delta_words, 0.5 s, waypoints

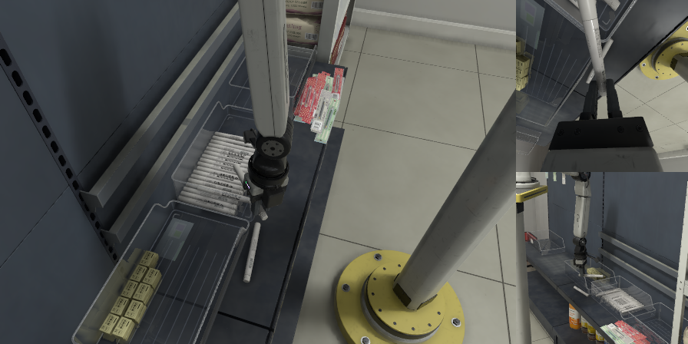R 11 591 433, -10 100 1, 90 8 44, 12. Camera 719, 1 75 66, 100 -1 0

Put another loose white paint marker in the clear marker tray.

R left 26 down 16 away 110 tipaway 4 ccw 31 tipright 2 close 12
